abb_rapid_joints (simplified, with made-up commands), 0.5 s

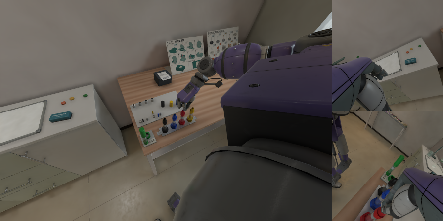R joints 78 96 -88 104 129 -56 -90, 302 -392 138, 0 0 -100, 23 97 0, 0, tips 14 40 125, 17 49 125, 6 43 73, -10 40 65. L joints 96 60 -38 117 73 -106 44, 447 264 445, 0 0 -100, -100 0 0, 96, tips 15 12 123, 21 -106 124, 4 -106 125, -13 -107 122. Torso joints 497. Base. Head -45 50. Camera 103 -54 578, 45 -45 -77, -71 -71 0
T_ROB_R: MoveAbsJ [77.6,96.0,-87.6,103.6,128.5,-56.4,-90.2], v10, fine, tool0;
T_ROB_R: g_MoveTo 0.0;
T_ROB_R: Set_thumb [14.3,39.6,124.5];
T_ROB_R: Set_index [17.5,49.3,124.9];
T_ROB_R: Set_middle [6.2,43.5,73.5];
T_ROB_R: Set_ring [-10.0,40.5,65.4];
T_ROB_L: MoveAbsJ [95.5,60.1,-38.2,117.1,73.3,-106.1,44.2], v10, fine, tool0;
T_ROB_L: g_MoveTo 96.0;
T_ROB_L: Set_thumb [15.1,12.0,123.1];
T_ROB_L: Set_index [21.1,-105.7,124.2];
T_ROB_L: Set_middle [4.0,-106.2,125.3];
T_ROB_L: Set_ring [-12.5,-106.9,121.5];
Set_torso [496.7];
Set_base [0.0,0.0,0.0];
Set_head [-45.0,50.0];

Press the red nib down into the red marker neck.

T_ROB_R: MoveAbsJ [77.9,98.5,-86.3,106.5,128.2,-57.2,-88.8], v40, fine, tool0;
T_ROB_R: Set_thumb [15.4,43.1,124.5];
T_ROB_R: Set_index [17.0,50.9,125.5];
T_ROB_R: Set_middle [6.2,43.5,70.5];
T_ROB_R: Set_ring [-10.0,40.5,62.4];
